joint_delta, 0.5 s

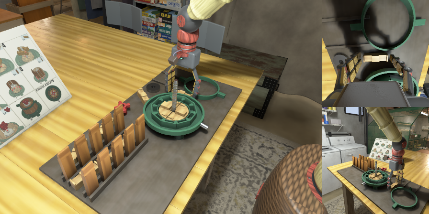R joints 8 16 27 92 1 44 76, 599 -76 45, 1 0 -100, -99 -10 -1, 95. Torso joints 272. Camera 196 548 558, 49 -60 -63, -76 -64 2

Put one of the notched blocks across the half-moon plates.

R500501501500497498502478
